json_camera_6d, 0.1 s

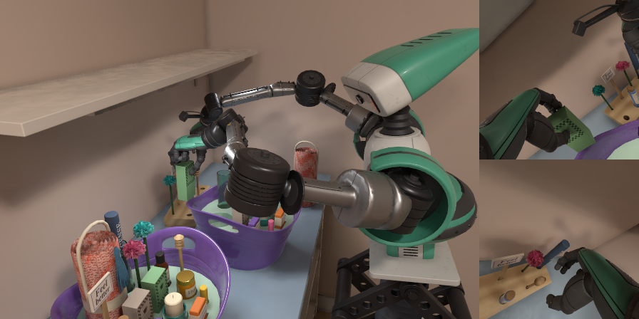R -149 -28 1322, 2 93 37, -52 -31 80, 48, tips 15 15 125, 24 78 126, 6 78 126, -10 40 66, -22 39 60. L -157 24 1028, -28 83 48, 87 43 -23, 30, tips 15 -24 124, 24 -68 125, 6 -68 125, -11 -42 56, -22 -42 51. Base. Camera 684, -2 -93 -37
{"right": {"position": [-0.149, -0.028, 1.322], "rotation": [-0.853, 0.213, -0.476, -0.521, -0.309, 0.796], "gripper": 0.048, "thumb": [0.015, 0.015, 0.125], "index": [0.024, 0.078, 0.126], "middle": [0.006, 0.078, 0.126], "ring": [-0.010, 0.040, 0.066], "little": [-0.022, 0.039, 0.060]}, "left": {"position": [-0.157, 0.024, 1.028], "rotation": [0.399, -0.351, 0.847, 0.874, 0.426, -0.235], "gripper": 0.030, "thumb": [0.015, -0.024, 0.124], "index": [0.024, -0.068, 0.125], "middle": [0.006, -0.068, 0.125], "ring": [-0.011, -0.042, 0.056], "little": [-0.022, -0.042, 0.051]}, "base": [0.000, 0.000, 0.000]}

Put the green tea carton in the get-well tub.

{"right": {"position": [-0.149, -0.028, 1.321], "rotation": [-0.853, 0.213, -0.476, -0.521, -0.310, 0.795], "gripper": 0.048, "thumb": [0.015, 0.015, 0.125], "index": [0.024, 0.077, 0.126], "middle": [0.006, 0.078, 0.126], "ring": [-0.010, 0.040, 0.066], "little": [-0.021, 0.039, 0.060]}, "left": {"position": [-0.101, 0.007, 1.026], "rotation": [0.404, -0.349, 0.845, 0.876, 0.415, -0.248], "gripper": 0.015, "thumb": [0.016, -0.034, 0.122], "index": [0.023, -0.065, 0.125], "middle": [0.006, -0.064, 0.123], "ring": [-0.011, -0.043, 0.056], "little": [-0.021, -0.042, 0.051]}, "base": [0.000, 0.000, 0.000]}
